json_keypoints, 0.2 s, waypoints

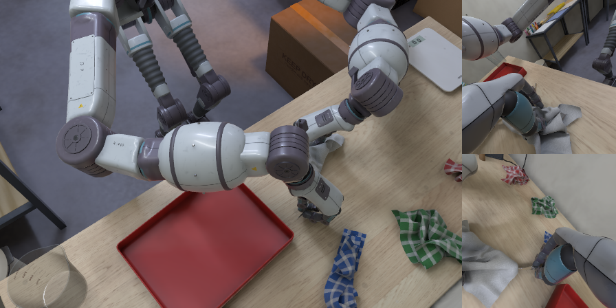R 873 -99 883, -16 -7 -98, 88 44 -17, 0, tips 17 47 153, 31 64 154, 6 61 151. L 736 18 873, 0 0 -100, 38 93 0, 24, tips 22 -36 154, 30 -79 155, 6 -81 155. Base. Camera 1069 -467 1790, -41 29 -87, 58 82 0
{"right": {"points": [891.6, -90.1, 1001.6, 863.8, -103.3, 885.2, 881.4, -94.5, 881.7], "thumb": [17.3, 47.0, 152.7], "index": [30.7, 63.9, 154.3], "middle": [6.2, 61.3, 150.6]}, "left": {"points": [735.8, 17.9, 992.8, 744.3, 37.8, 872.8, 727.7, -2.8, 872.9], "thumb": [21.8, -35.6, 153.5], "index": [30.3, -78.7, 154.6], "middle": [5.8, -81.0, 154.8]}, "base": [0.0, 0.0, 0.000]}

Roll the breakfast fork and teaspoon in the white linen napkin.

{"right": {"points": [890.9, -89.4, 1001.6, 862.9, -102.5, 885.2, 880.6, -93.9, 881.7], "thumb": [22.1, 77.1, 139.6], "index": [29.2, 51.4, 149.0], "middle": [7.7, 44.9, 140.2]}, "left": {"points": [732.2, 19.9, 994.3, 744.9, 50.5, 874.3, 719.8, -11.0, 874.4], "thumb": [21.3, -24.0, 153.4], "index": [29.8, -92.7, 154.5], "middle": [5.8, -90.6, 154.7]}, "base": [0.9, 0.0, 0.000]}
